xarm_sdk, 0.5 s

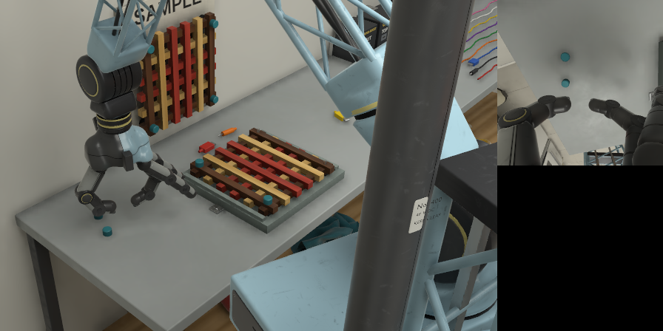R 608 237 903, -1 0 -100, 0 -100 0, 28, tips 0 -27 158, 30 125 157, 0 24 160, -30 125 157. Camera -377 513 1676, 73 -40 -56, -47 -88 2
arm.set_servo_cartesian([608.0, 236.7, 902.7, 179.7, 0.7, 0.1])
arm.set_gripper_position(157)
arm.move_thumb(0.0, -26.9, 157.8)
arm.move_index(30.3, 124.6, 157.0)
arm.move_middle(0.0, 24.4, 159.7)
arm.move_ring(-30.3, 124.5, 156.8)

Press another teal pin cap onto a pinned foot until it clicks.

arm.set_servo_cartesian([619.4, 270.2, 879.1, 180.2, 0.3, 2.1])
arm.set_gripper_position(158)
arm.move_thumb(0.0, -26.4, 157.8)
arm.move_index(30.3, 124.5, 157.5)
arm.move_middle(0.0, 23.8, 160.0)
arm.move_ring(-30.3, 124.6, 156.8)
